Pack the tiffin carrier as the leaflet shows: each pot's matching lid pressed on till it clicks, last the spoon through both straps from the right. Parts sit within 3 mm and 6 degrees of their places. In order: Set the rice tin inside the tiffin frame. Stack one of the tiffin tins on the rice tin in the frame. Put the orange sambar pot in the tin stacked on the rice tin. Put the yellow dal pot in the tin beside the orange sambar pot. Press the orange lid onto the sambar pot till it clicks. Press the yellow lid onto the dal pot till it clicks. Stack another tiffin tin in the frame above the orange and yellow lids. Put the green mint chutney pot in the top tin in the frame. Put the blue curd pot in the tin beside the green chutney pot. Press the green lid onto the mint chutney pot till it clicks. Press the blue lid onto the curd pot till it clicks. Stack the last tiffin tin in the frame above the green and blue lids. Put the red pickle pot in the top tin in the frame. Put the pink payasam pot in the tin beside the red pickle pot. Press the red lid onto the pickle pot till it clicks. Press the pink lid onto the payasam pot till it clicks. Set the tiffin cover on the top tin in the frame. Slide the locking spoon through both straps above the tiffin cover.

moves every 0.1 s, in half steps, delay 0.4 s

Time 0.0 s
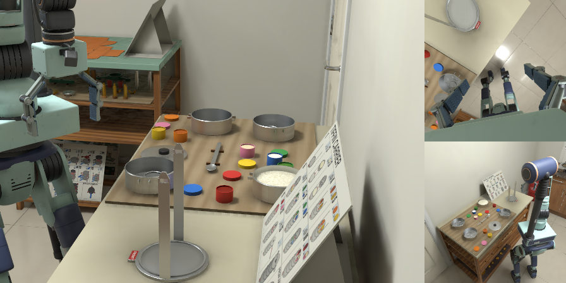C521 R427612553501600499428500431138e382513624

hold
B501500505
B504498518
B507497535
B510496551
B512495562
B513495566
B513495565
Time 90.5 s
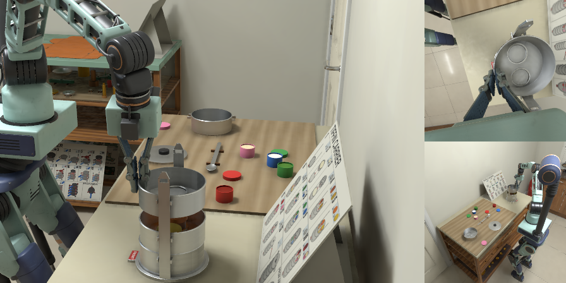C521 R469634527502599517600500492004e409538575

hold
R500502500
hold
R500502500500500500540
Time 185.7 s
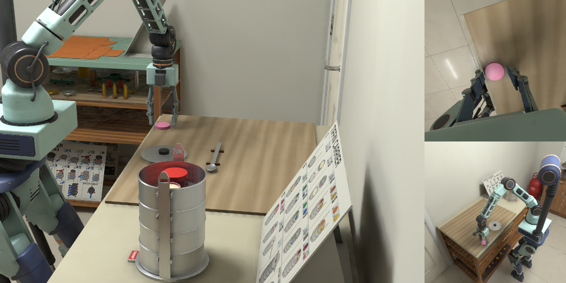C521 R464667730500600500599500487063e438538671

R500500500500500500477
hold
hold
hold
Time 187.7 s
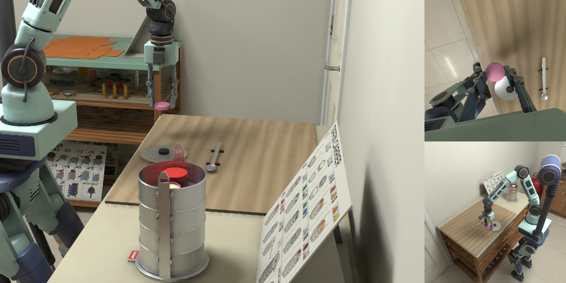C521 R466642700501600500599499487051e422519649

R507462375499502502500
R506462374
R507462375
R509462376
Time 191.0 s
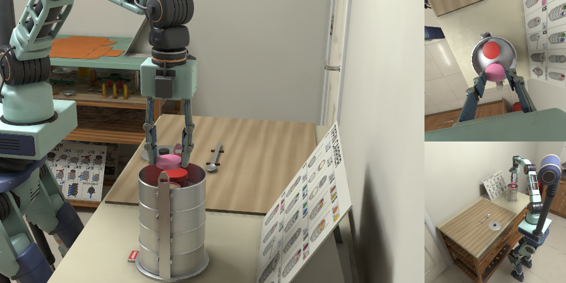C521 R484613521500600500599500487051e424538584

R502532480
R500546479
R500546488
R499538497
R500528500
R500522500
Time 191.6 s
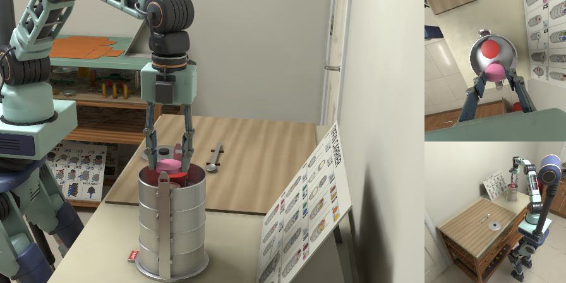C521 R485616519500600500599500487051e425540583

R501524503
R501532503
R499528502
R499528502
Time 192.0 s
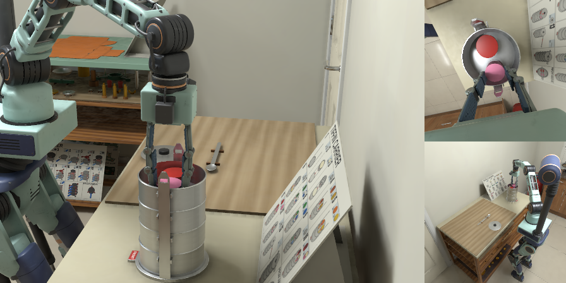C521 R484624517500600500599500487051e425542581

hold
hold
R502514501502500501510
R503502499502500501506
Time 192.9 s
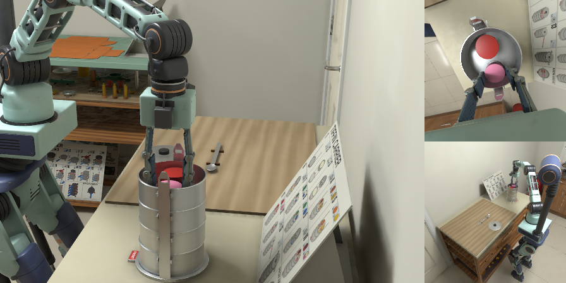C521 R484626517500600500599500487057e425542581

R506438550
R512456579
R515480599
R513496609
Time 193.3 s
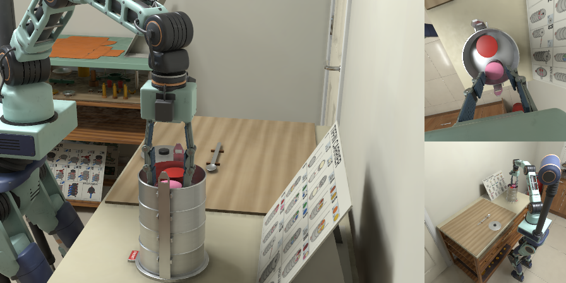C521 R485621517500600500599500487057e425541582

R509504609
R505510607
R502516609
R495522608
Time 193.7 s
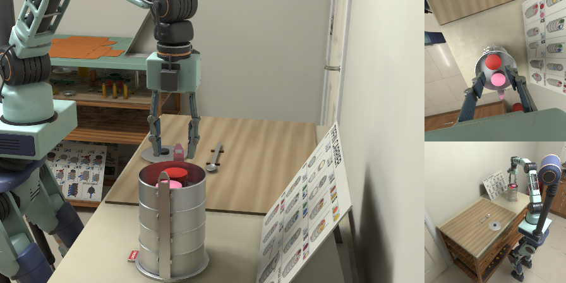C521 R487612536501600499599499487057e421528595

R489528604
R487530603
R485532602
R485534602
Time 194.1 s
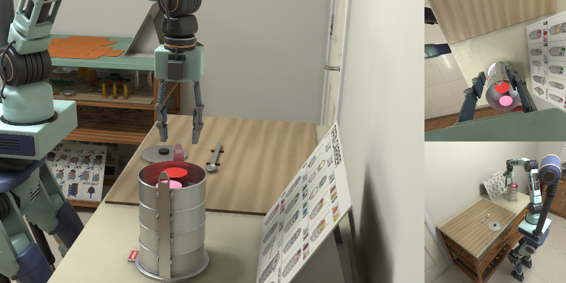C521 R488614557501600499599499487057e417521605

R483532601
R485532602
R484532604
R485532602501500503500
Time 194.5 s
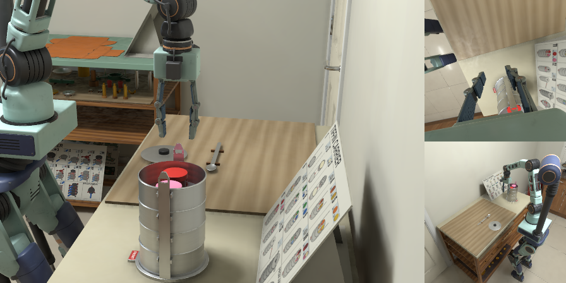C521 R484622582501600499599499486057e410515617

R485532602
R486532600
R483532601
R483534601
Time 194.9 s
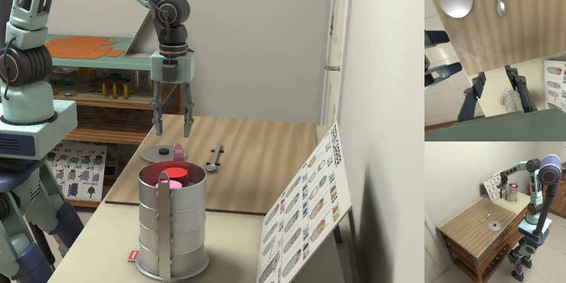C521 R481628602501600500599499486057e408513623

R484534604
R485532602500498500500
R486532600
R484532599
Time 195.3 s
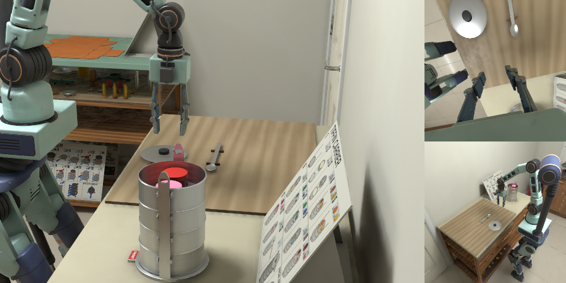C521 R477636627500600499599500486057e408512629

R487530591
R489526579
R490522566
R493514544
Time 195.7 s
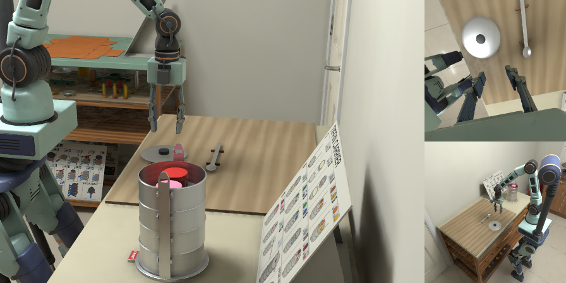C521 R473643649500600499599500487057e412513634

R496508528
hold
R501500503
R500500500
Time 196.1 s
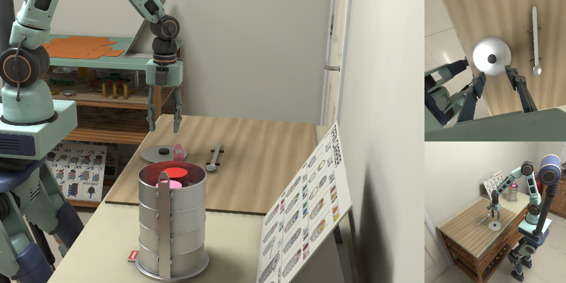C521 R471648664500600499599500487057e416515638

hold
hold
R500518500500500500489
R500536500
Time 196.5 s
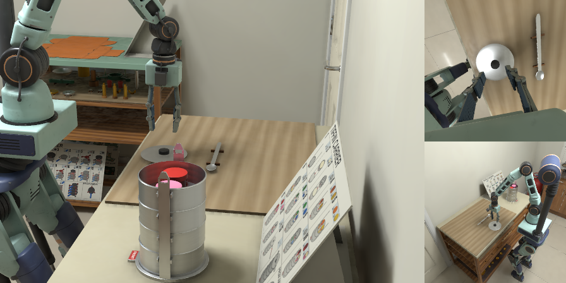C521 R470649668500600500599500487057e417516639

R502552501
R502558501
R499552502
R500538500
R500526500
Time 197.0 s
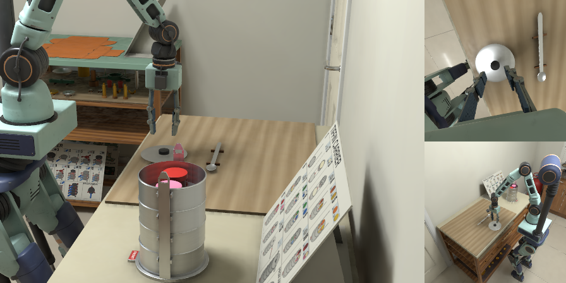C521 R470653668500600500599500487046e420517639

R500518500
R500510500
hold
hold
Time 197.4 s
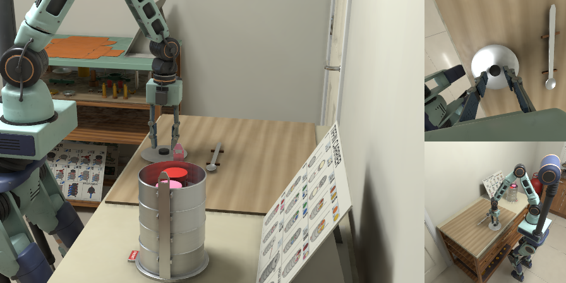C521 R470664668499600500599501487046e429521641

hold
R500500500500500500476
hold
hold
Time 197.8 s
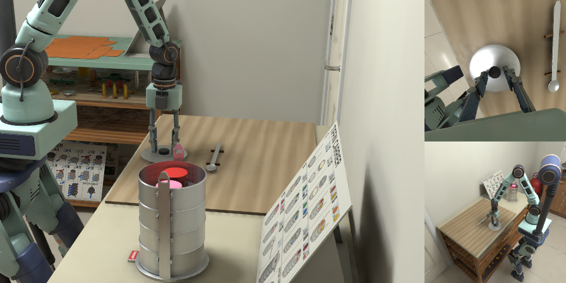C521 R470666668500600500599500487046e430523642

hold
hold
hold
R500488500
R500470500
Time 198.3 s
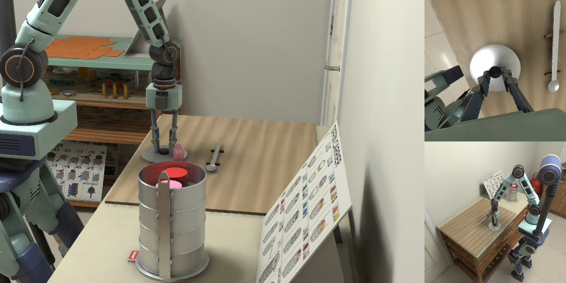C521 R470666668500600500599500487031e430523642

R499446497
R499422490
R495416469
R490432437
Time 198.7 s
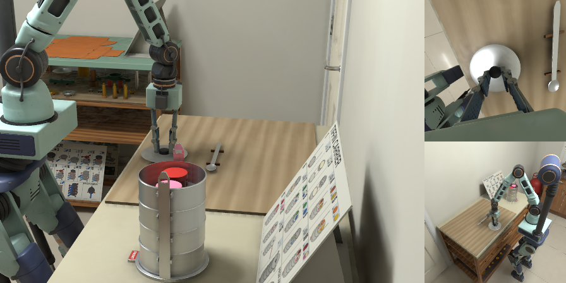C521 R470666668500600500599500487030e430522641

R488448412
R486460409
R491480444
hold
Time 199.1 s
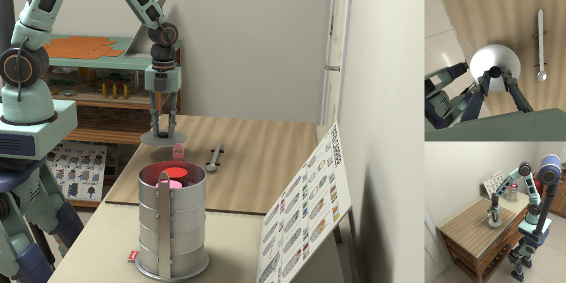C521 R470651665500600500599500487027e417516638

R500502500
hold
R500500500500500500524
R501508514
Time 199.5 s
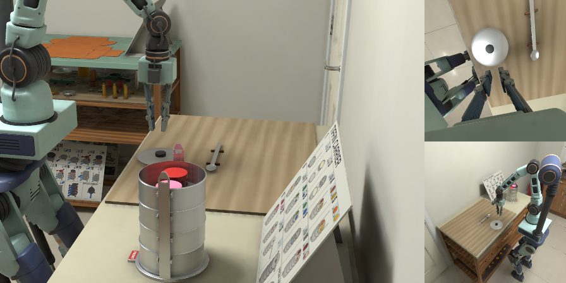C521 R468642648500600500599500487022e406511634

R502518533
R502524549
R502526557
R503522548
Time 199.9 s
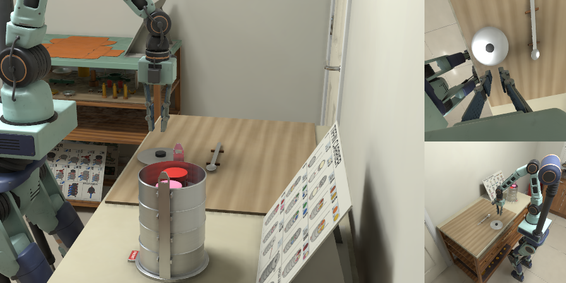C521 R468642649500600500599500487028e406512634

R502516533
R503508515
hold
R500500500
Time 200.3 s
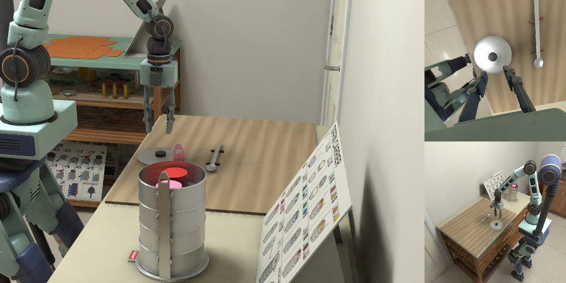C521 R468647658500600500599500487046e412513636

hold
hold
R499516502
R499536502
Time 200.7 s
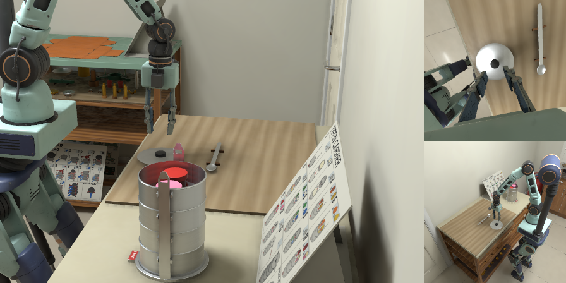C521 R468649662500600500599500487046e415514637

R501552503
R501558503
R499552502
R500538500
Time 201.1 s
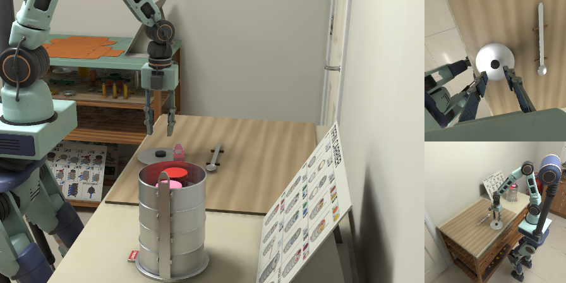C521 R468651662500600500599500487046e415515637

R500526500
R500520500
R500510500
hold
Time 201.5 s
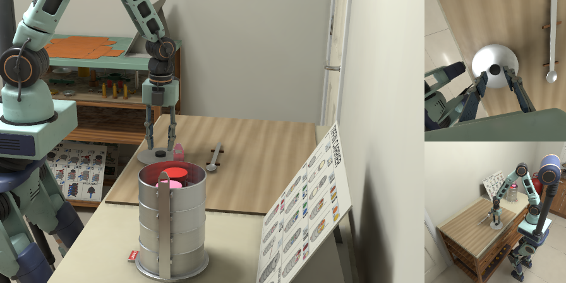C521 R468663663499600500599501487046e425519638

hold
R500500500501502498476
hold
R500500500500500500500
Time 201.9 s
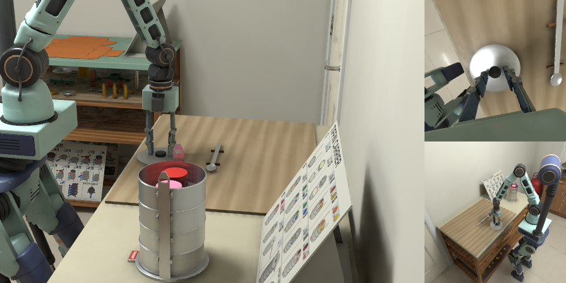C521 R468666663500600500599500487046e429521639

hold
R500500500
hold
R500496500
R500478500
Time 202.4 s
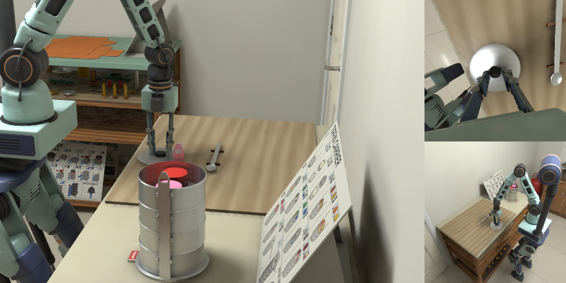C521 R468666663500600500599500487031e428521639

R501456498
R499430490
R497414477
R490420448
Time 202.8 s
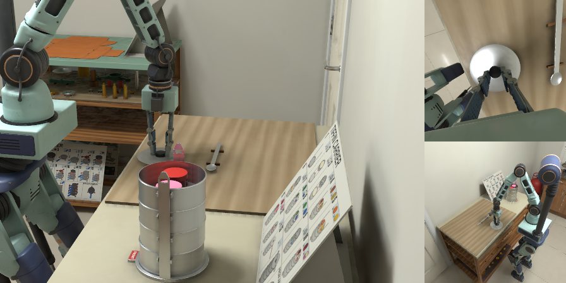C521 R468666663500600500599500487030e428521639

R487436419
R487452402
R486460400
R485464397
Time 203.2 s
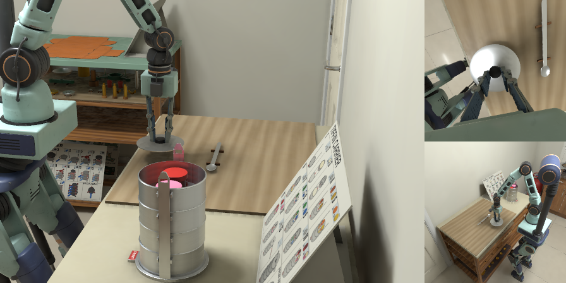C521 R468650659501600500599499487030e411513635

R485464397
R487462398
R486462400
R485462397
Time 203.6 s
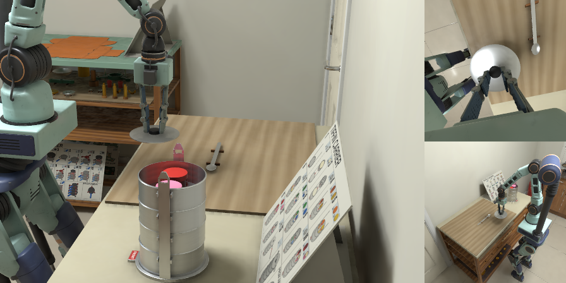C521 R465640638501600501599500487030e399510633

R486462395
R486464395
R486462395
R485462397
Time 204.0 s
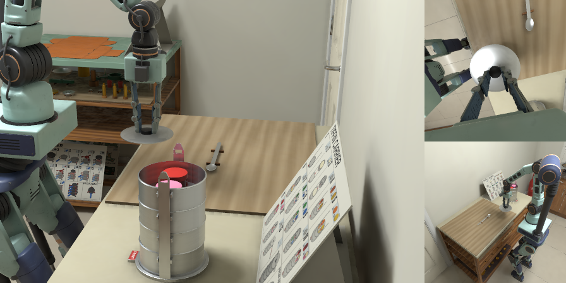C521 R462632619501600501599500487030e394509632

R486464400
R490466397500500500500
R492466394
R496472394
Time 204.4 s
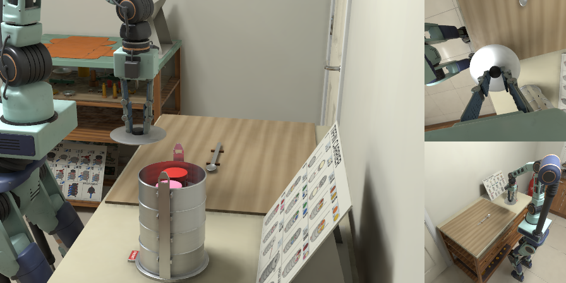C521 R460624595500600500599500487030e392509630

R502480393
R510488390
R514492391498502499500
R517496399
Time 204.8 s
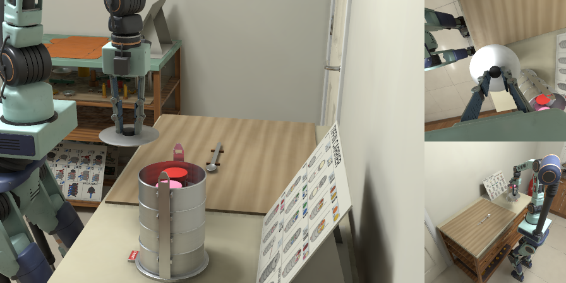C521 R457616573500600501599500487030e396510624

R516500408
R516500424
R512500440
R508498458
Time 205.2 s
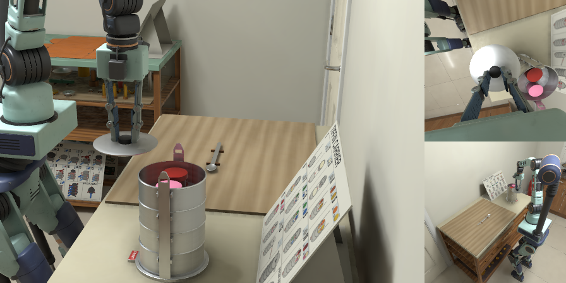C521 R460613546500600501599500486030e406516608

R506500473
R504500486
hold
hold
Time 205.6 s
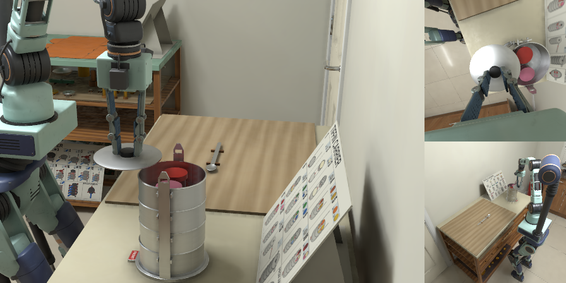C521 R463613531500600501599500486030e411522598

hold
hold
hold
hold
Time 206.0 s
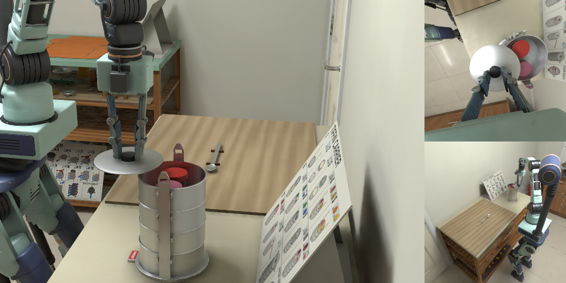C521 R463613528500600500599500486030e412523597

R520500498
R540502495
R560506493499500502500
R566506490499500502500
R568504491
R561504491
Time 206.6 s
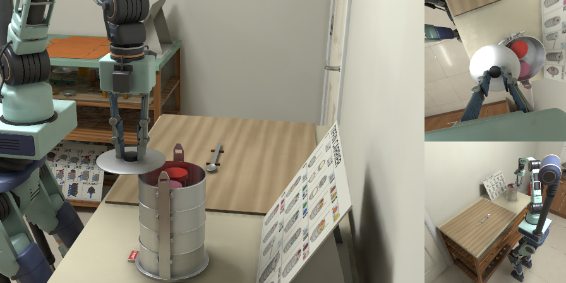C521 R466613528501600500599499486030e413523597

R545504494
R528504495
R514510496
R504516500
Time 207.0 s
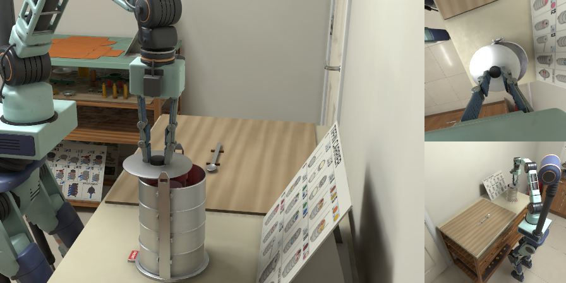C521 R480614526499600500599501486030e421531592

R500518500
R500514500
R498508499
hold
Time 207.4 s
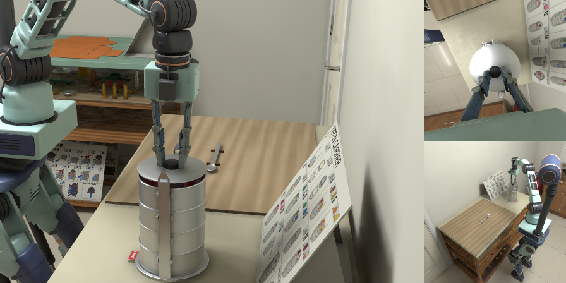C521 R485616526499600500599501486030e426535589

R500500500499500502500
hold
hold
R500502500500500500514
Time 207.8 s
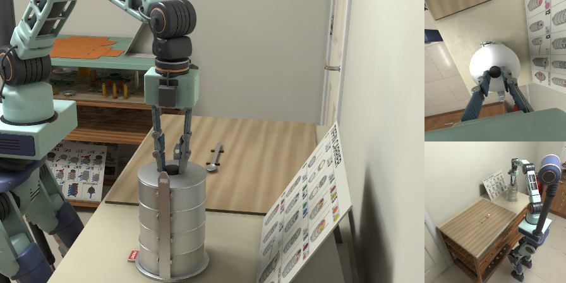C521 R485619526500600500599500486030e426535589

hold
R500500500
hold
hold
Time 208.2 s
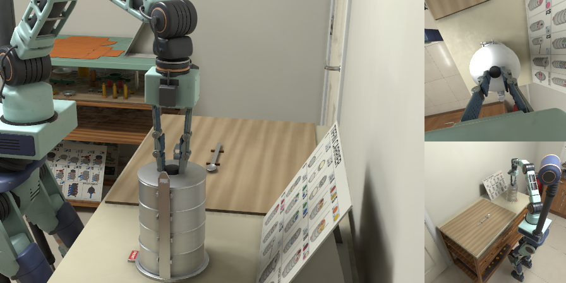C521 R485618526499600499599501486030e426535589

hold
R500496500
R500478500
R500458504
R503444527502500501500
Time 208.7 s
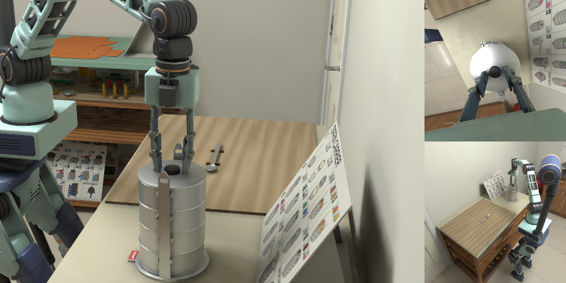C521 R485619526499600499599501486045e426535589

R508444555504500500500
R514466584507500500500
R516494604510500499500
R519516610513500498500
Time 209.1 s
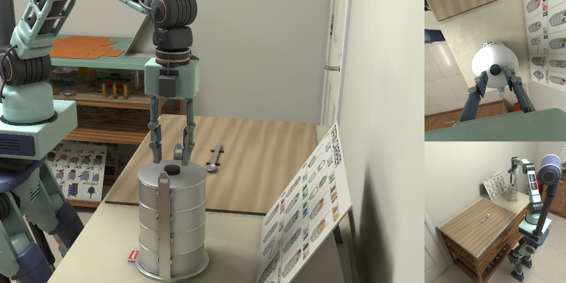C521 R485611528499600500599501486045e425533591

R519526608514500499500
R519536603515500497500
R522544603515498497500
R519546599514500499500
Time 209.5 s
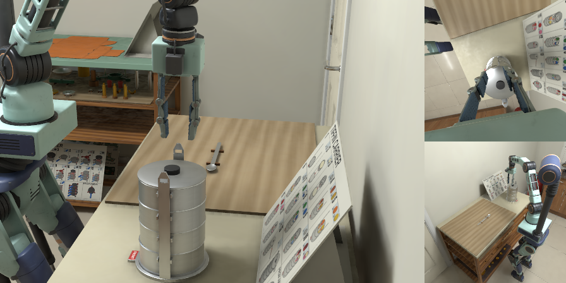C521 R489608549500600506599500486045e422526600

R519546599513500498500
R520546602514500496500
R520546602515500497500
R519546599515500497500
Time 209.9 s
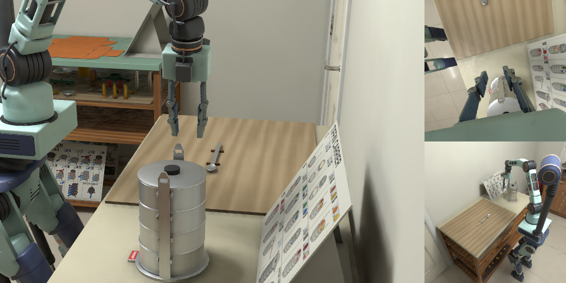C521 R493617571502599517599501486045e421523605

R520548602515500497500
R518546601513500498500
R519546599513500498500
R521548600514498496500
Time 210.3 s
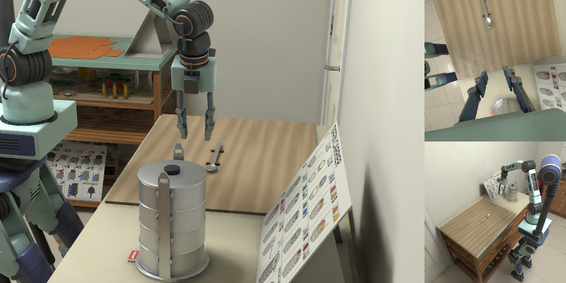C521 R496626590503597525599500486045e422523608

R521546600514498496500
R520544597511500497500
R518542589508502498500
R515538578
